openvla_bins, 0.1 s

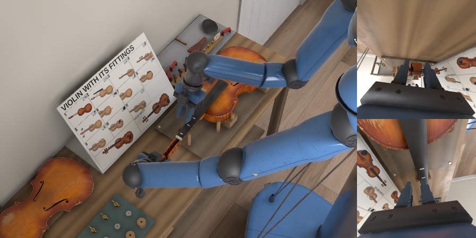R 19 -9 1728, -19 76 62, 78 51 -38, 24. L -57 138 1696, 33 -14 94, -85 -48 23, 39. Base. Camera 2378, -2 -57 -82

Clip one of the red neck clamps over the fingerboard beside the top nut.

135 113 137 130 131 130 66 128 128 128 128 128 128 2 128 128 128
